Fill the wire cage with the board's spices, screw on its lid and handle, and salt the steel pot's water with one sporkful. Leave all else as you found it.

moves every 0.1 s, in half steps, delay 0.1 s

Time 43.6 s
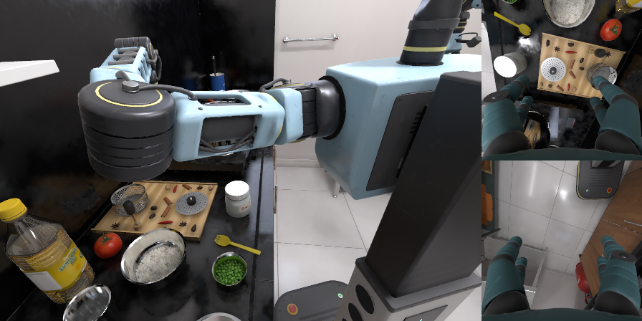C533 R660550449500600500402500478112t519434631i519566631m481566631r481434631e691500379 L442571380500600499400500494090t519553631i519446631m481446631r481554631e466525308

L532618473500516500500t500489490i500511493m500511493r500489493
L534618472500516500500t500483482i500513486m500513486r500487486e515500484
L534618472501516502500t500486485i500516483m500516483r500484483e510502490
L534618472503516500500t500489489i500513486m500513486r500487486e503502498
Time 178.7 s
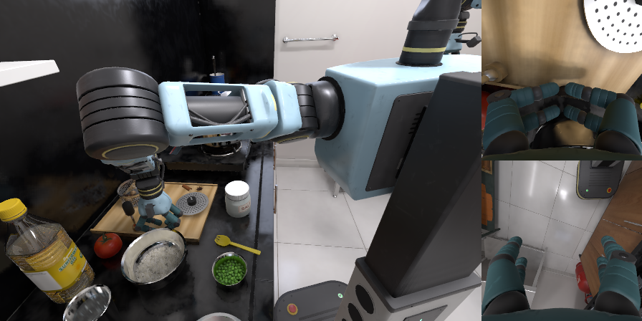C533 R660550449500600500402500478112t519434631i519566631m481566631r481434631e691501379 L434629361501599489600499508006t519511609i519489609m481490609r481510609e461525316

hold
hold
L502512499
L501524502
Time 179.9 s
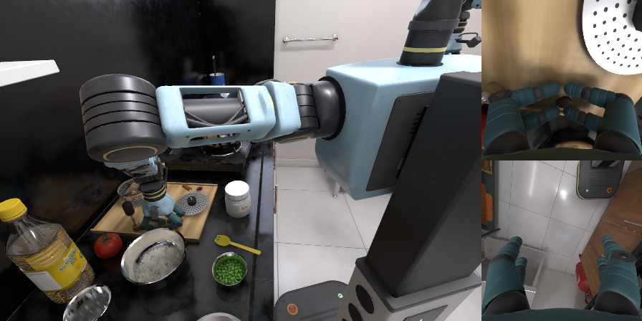C533 R660550449500600500402500478112t519434631i519566631m481566631r481434631e691501379 L434633367500600497600500508004t519510609i519490609m481490609r481510609e459527318

L499500526
L499498526503500500500
L501498524
L500496523t500506500i500494500m500494500r500506500
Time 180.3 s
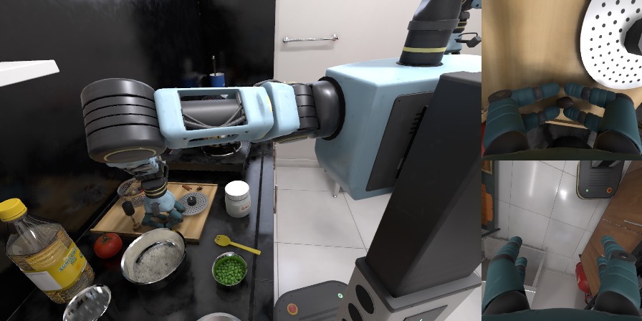C533 R660550449500600500402500478112t519434631i519566631m481566631r481434631e691501379 L433634372500600499600500508004t519510609i519490609m481490609r481510609e458528320

L501488514t500511500i500489500m500489500r500511500
L499478506
L500474497
L501474494i500497500e510496483
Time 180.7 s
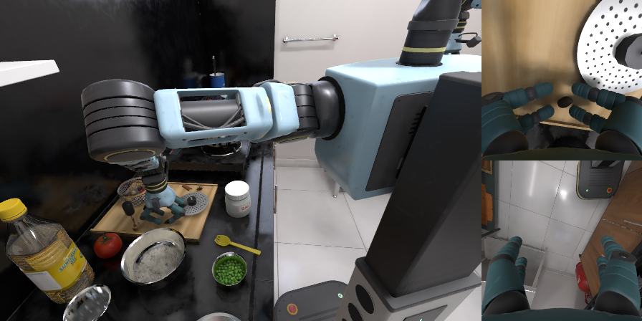C533 R660550449500600500402500478112t519434631i519566631m481566631r481434631e691501379 L433631374500600500600500508023t519520609i519481609m481481609r481519609e458528321

L502482496
hold
hold
L500500500
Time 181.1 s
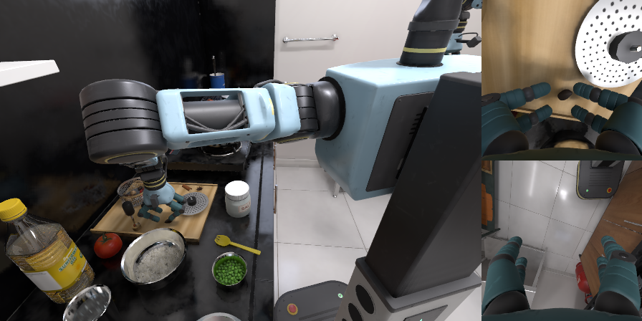C533 R660550449500600500402500478112t519434631i519566631m481566631r481434631e691501379 L433628374500600500600500508026t519521609i519479609m481479609r481521609e459528318

hold
hold
hold
hold
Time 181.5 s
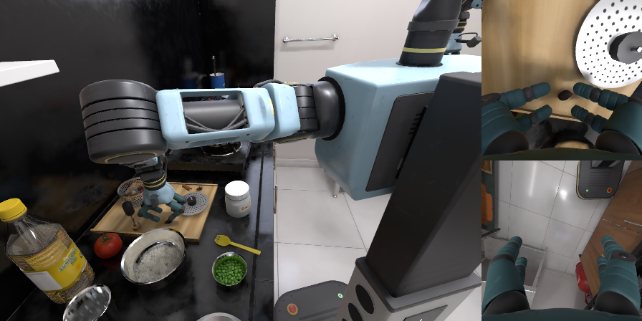C533 R660550449500600500402500478112t519434631i519566631m481566631r481434631e691501379 L433629374500600500600500508026t519521609i519479609m481479609r481521609e459528318

L502476499500498500500
L502456499500490500500
L504454499500462497500
L506468501499430496500
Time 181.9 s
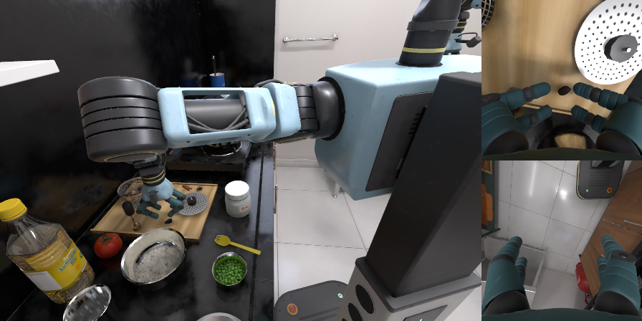C533 R660550449500600500402500478112t519434631i519566631m481566631r481434631e691501379 L433624374500600500599500512026t519521609i519479609m481479609r481521609e460527317

L508482501497410492500
L510490503497402492500e498504501
L510496503497400492500e500502497
L508498501497400492500e500502497
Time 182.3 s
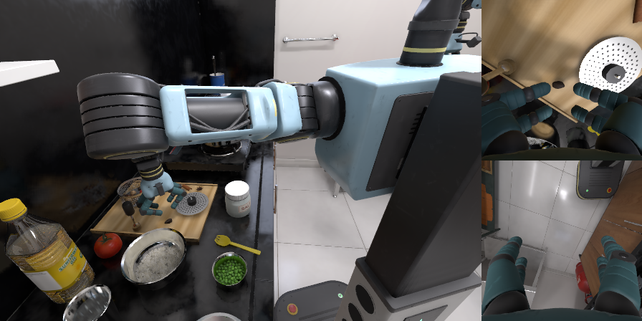C533 R660550449500600500402500478112t519434631i519566631m481566631r481434631e691501379 L435620374504600500578497563026t519521609i519479609m481479609r481521609e461525316

L508498501497400492500
L508498501497400492500
L508500501498400494500
L508500501498400494500
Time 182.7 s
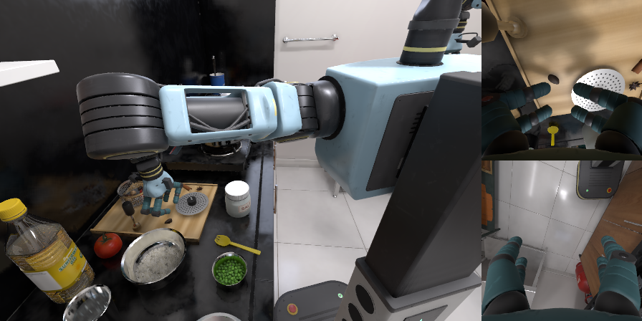C533 R660550449500600500402500478112t519434631i519566631m481566631r481434631e691500379 L436620375509600502524496597026t519521609i519479609m481479609r481521609e461525316

L510502503497400492500e504498495
L510504503497400492500e504498495
L511510502498402491500e504498495
L510516500498410494500e502496499
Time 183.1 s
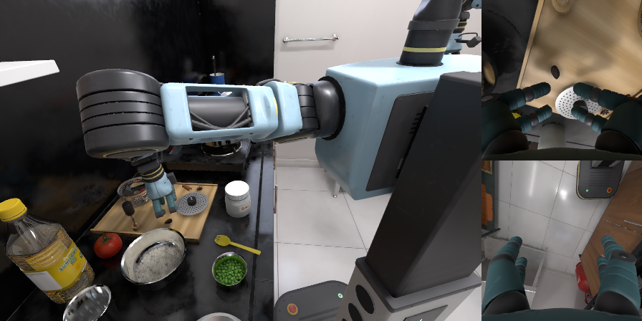C533 R660550449500600500402500478112t519434631i519566631m481566631r481434631e691501379 L438621376510599507461498592026t519521609i519479609m481479609r481521609e462524315

L507530500499438496500
L503540500499468498500
L502532499
hold
